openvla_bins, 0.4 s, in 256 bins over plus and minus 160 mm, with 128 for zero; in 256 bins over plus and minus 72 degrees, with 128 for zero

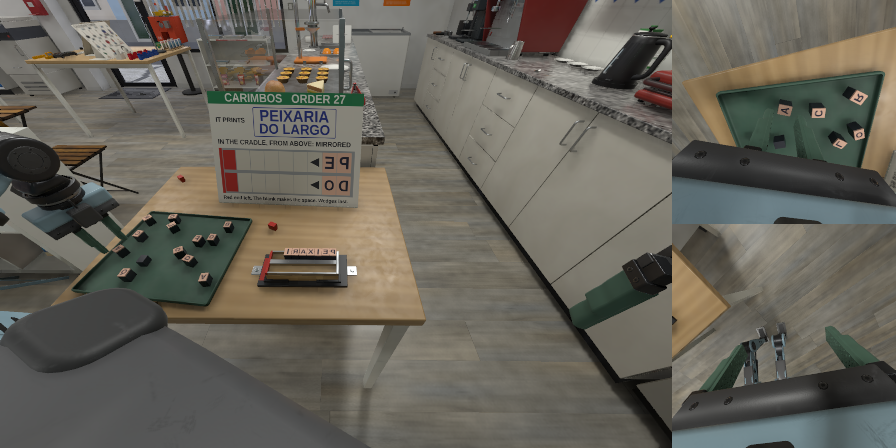R 308 109 210, 0 71 71, 91 29 -29, 110. L -506 40 504, 0 70 71, 45 -64 63, 30. Base. Camera 440, 0 -70 -71

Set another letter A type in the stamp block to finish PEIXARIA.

128 128 128 128 128 128 255 128 140 140 128 128 128 70 128 128 128
